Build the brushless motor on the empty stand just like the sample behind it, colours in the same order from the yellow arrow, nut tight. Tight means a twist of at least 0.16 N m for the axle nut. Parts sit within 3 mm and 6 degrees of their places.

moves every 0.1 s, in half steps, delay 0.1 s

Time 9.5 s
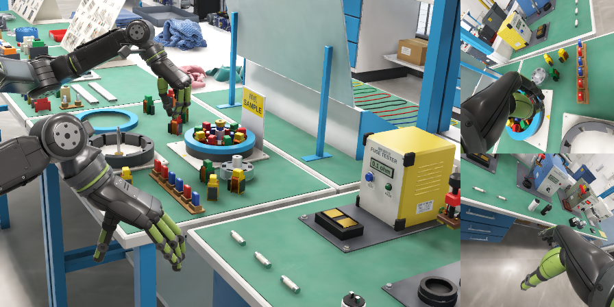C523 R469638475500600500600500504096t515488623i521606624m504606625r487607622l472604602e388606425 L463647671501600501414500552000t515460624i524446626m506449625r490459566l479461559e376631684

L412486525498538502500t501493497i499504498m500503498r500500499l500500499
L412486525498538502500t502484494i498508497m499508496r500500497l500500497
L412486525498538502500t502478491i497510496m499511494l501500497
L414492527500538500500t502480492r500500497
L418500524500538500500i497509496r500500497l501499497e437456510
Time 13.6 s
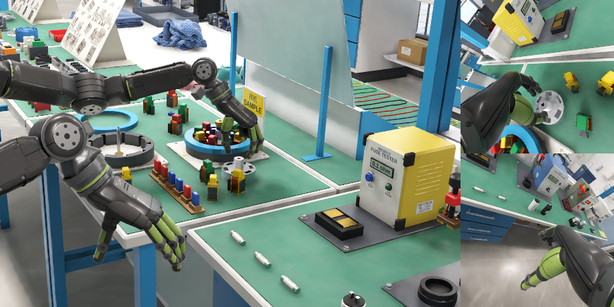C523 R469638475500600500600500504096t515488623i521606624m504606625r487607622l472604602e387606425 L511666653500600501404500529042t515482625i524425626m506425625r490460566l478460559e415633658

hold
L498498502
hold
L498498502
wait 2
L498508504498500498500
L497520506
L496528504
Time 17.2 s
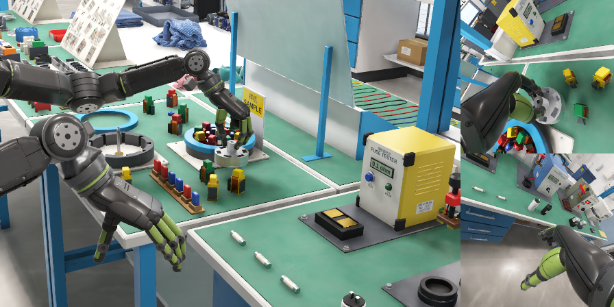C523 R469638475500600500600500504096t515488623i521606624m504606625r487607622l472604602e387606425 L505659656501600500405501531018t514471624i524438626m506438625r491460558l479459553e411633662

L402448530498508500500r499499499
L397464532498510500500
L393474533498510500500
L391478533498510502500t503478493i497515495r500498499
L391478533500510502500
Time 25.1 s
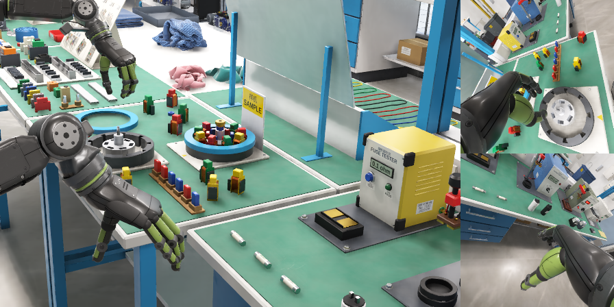C523 R469638475500600500600500504096t515488623i521606624m504606625r487607622l472604602e388606425 L430639680501600496413503550035t515478624i524428625m506428625r490459566l479461559e336586685

L515512490492502497500e511542513
L522518484490504497500e520554516
L530520477488506497500e526558516
L539522470486508497500e538566516
L548522459486510497500
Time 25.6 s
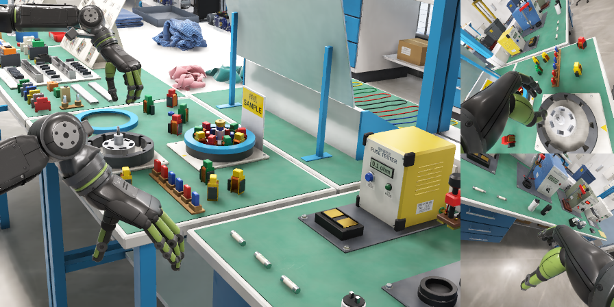C523 R469638475500600500600500504096t515488623i521606624m504606625r487607622l472604602e388606425 L435642676503599487415509552035t515478624i524428625m506428625r490459566l479461559e340597688

L557518448488514499500e565572512
L564512437490516499500e579566506
L571502427494520499500e590556499
L574494416498522498500e602546492
L575486408500524500500e609536483
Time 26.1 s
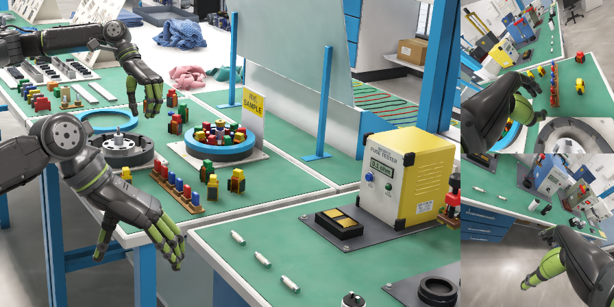C523 R469638475500600500600500504096t515488623i521606624m504606625r487607622l472604602e388606425 L450646661501597477423516562035t515478624i524428625m506428625r490459566l479461559e359615690

L571478405504524500500e612518477
L565470403510524499500e608502471
L557462406512522497500e603490466
L549458411514520497500e593480463
L540460418516518496500e583474462
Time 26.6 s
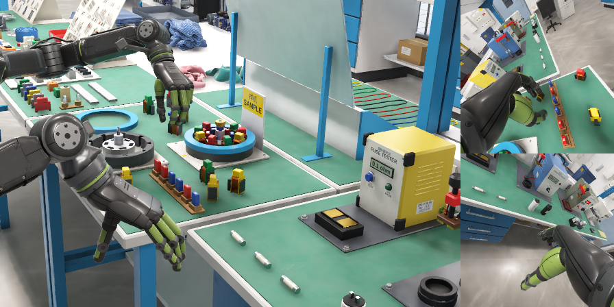C523 R469638475500600500600500504096t515488623i521606624m504606625r487607622l472604602e388606425 L468640636497598483439512579035t515478624i524428625m506428625r490459566l479461559e388619683

L531464429516514496500
L522466440516512496500
L515470452512510497500
L511478467508506497500
L504488483506502497500
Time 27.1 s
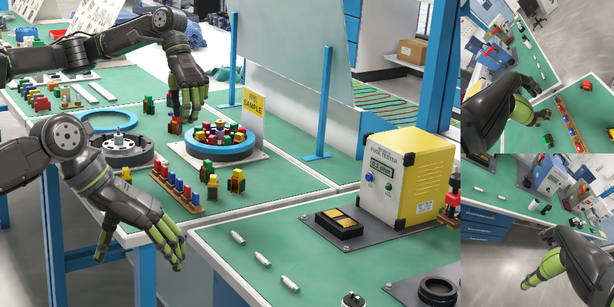C523 R469638475500600500600500504096t515488623i521606624m504606625r487607622l472604602e387606425 L476631617498600497451501587035t515478624i524428625m506428625r490459566l479461559e406612673

L499494494
hold
hold
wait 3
L494498503
L494496505
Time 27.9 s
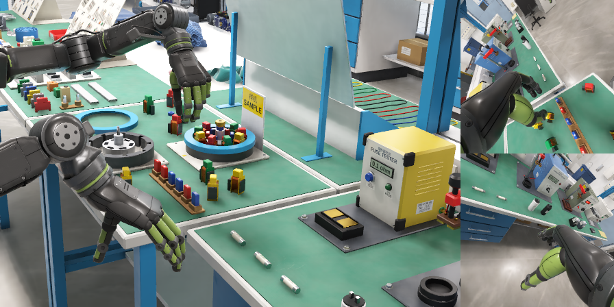C523 R469638475500600500600500504096t515488623i521606624m504606625r487607622l472604602e387606425 L477630615499600500451500587035t515478624i524428625m506428625r490459566l479461559e408611671

hold
L498498502
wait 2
Lt500503501i500496502m500504499
Lt499512502i497486503m499516489
Lt499524501i494477501m499526471
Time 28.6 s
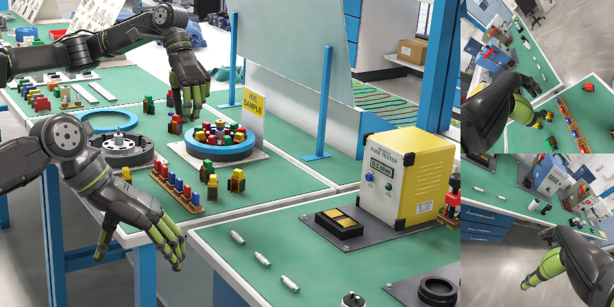C523 R469638475500600500600500504096t515488623i521606624m504606625r487607622l472604602e387606425 L477629615499600500451500587036t515479624i524427625m506429625r490459566l479461559e408611672

Lt500529498i494474497m500524460
Lt501523497i494480496m501512463
Lm501503482
Lm500502493
Lm500500495
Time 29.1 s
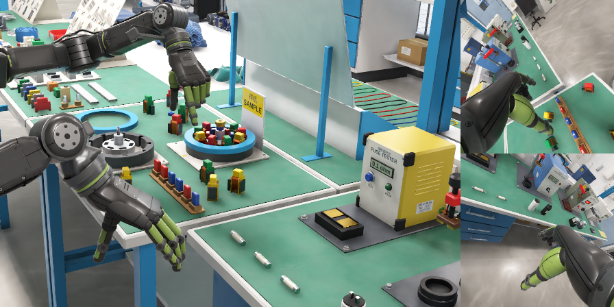C523 R469638475500600500600500504096t515488623i521606624m504606625r487607622l472604602e387606425 L477629615499600500451500587071t515511623i516395624m506456579r490459566l479461559e408611672

L498500500t500496501i500504501
L498516500500502500500t500484502i500511502m500499497
L500536500t500484501i500511501
L502562500t500488500i500514500e490524505
L504580498t500491500i500511500e488530505
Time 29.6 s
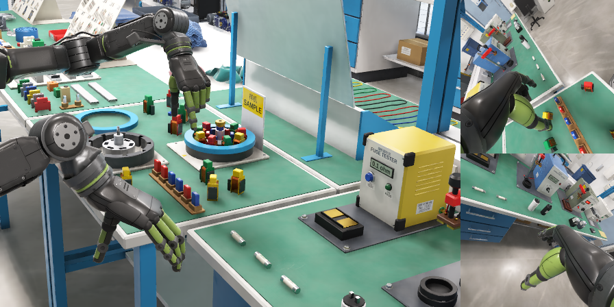C523 R469638475500600500600500504096t515488623i521606624m504606625r487607622l472604602e387606425 L477633615499600500452500588054t515499625i516404626m506457574r490459566l479461559e408613672

L504588498t499487500i499512500
L504590498500502498500t499486500i499513500
L504588498i500512500
L502582498t500491500i500512500
L502566500t500492500i500505500
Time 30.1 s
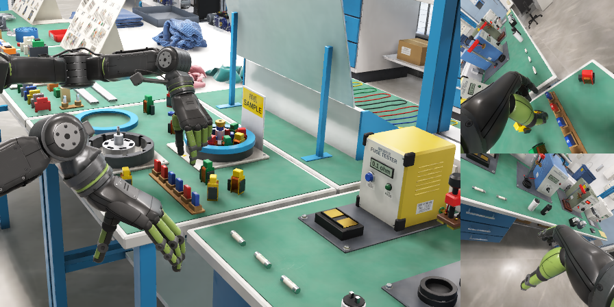C523 R469638475500600500600500504096t515488623i521606624m504606625r487607622l472604602e387606425 L479657614500600500453500588028t514483625i515423625m506457574r490459566l479461559e405623672

L500548500t501498500i500505500
L500524500t501497500i500503500
L498508500500502500500t501496499i501507499m500500499r500500499
Lt500498500i500502500m500499500r500501500
Lt500494499i500506499m500500499r500500499
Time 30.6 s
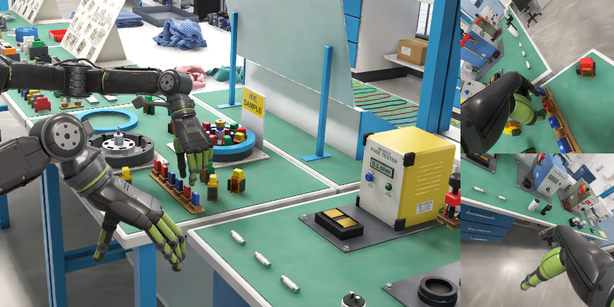C523 R469638475500600500600500504096t515488623i521606624m504606625r487607622l472604602e387606425 L479668614500600499453500589017t515476625i515431625m506457574r490459566l479461559e404628671

Lt499501500i499498500m500500501r500500501
L498508500t500501500
L498518500502500498500
L496526502
L498524502
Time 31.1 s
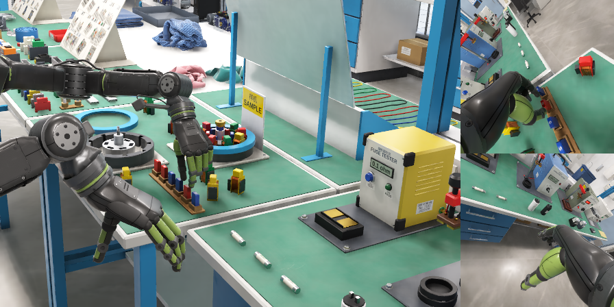C523 R469638475500600500600500504096t515488623i521606624m504606625r487607622l472604602e387606425 L479670613500600500454500589015t515474624i515432625m506457575r490460567l479461559e404629671

L498516502
hold
hold
hold
Lt500495500i500504500
hold
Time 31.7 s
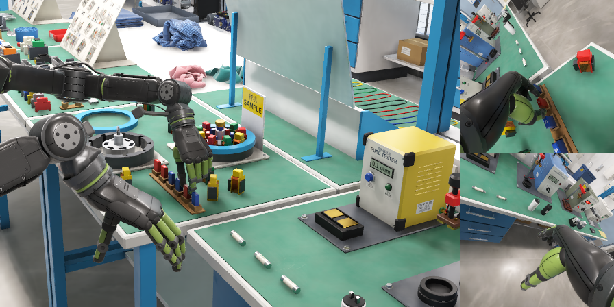C523 R469638475500600500600500504096t515488623i521606624m504606625r487607622l472604602e387606425 L479674614501600500454500589015t515475624i515432625m506457575r490460567l479461559e404631670

hold
Lt500496500i500504500
Lt500496500i500504500
Li500504500
Lt500498499i500502499r500500499
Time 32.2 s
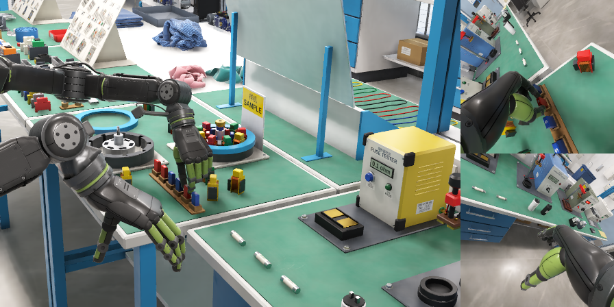C523 R469638475500600500600500504096t515488623i521606624m504606625r487607622l472604602e388606425 L479674614501600500454500589007t515469625i515436626m506457575r490460567l479461559e404631670

Lt500494498i501506498m500500498r500500498l500500499
Lt501490497i502510497m500500497r500500497l500500497
Lt501489497r500500497l501500497
Lt501489497i501510497m500500497r500500497
L498492500m500500497r500500497l501499498
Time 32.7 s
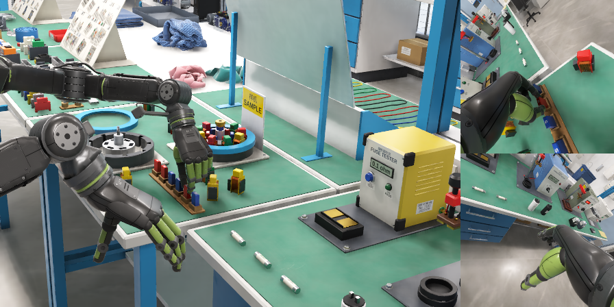C523 R469638475500600500600500504096t515488623i521606624m504606625r487607622l472604602e388606425 L479674614501600500454500589006t515468624i516438625m506456572r490460563l479461557e404631670

L498480500m500500497r500500497l500500498
L496462502500498500500m500500497r500500497l500500498e503478506
L495448507500496500500m500500497r500500497l500500498
L484438520500486500500
L468438539500470500500m500500497r499499497l500499498
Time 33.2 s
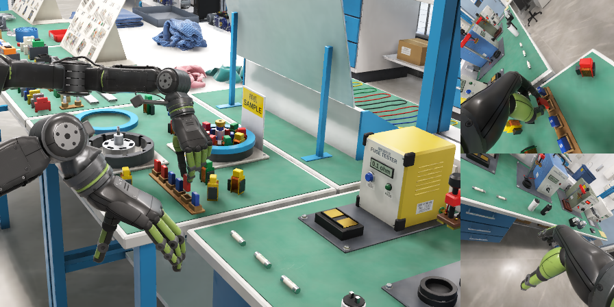C523 R469638475500600500600500504096t515488623i521606624m504606625r487607622l472604602e387606425 L479665614500600500452500587006t515468624i515438625m506456567r491460559l479460554e404627672

L452450559500454500500
L439470574498444500500m500500497l500499498
L434488581498438500500
L432494583500436500500m500499498r500499499l500499499
L432494581500434500500
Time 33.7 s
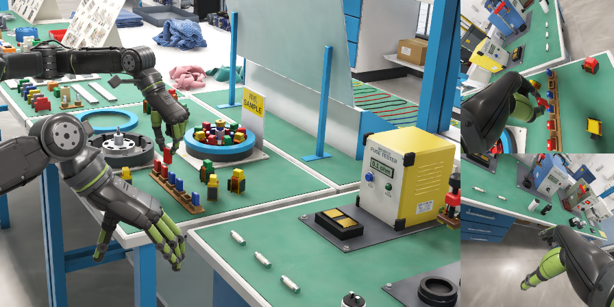C523 R469638475500600500600500504096t515488623i521606624m504606625r487607622l472604602e387606425 L465657632500600500417500555006t515468624i515438625m506456564r490459557l478459551e384621684

L432494581500434500500
L432494581498436500500
L432496583498436500500
L432496583500434502500
L432496583500434502500
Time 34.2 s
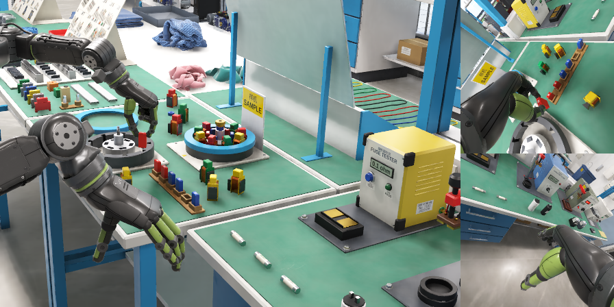C523 R469638475500600500600500504096t515488623i521606624m504606625r487607622l472604602e387606425 L447656655501600500400501497006t515468624i515438625m506455563r490458556l478458551e357612690

L437500577500438500500
L446508568500448500500
L461522548500462502500
L478538526500480502500
L493538509500492502500
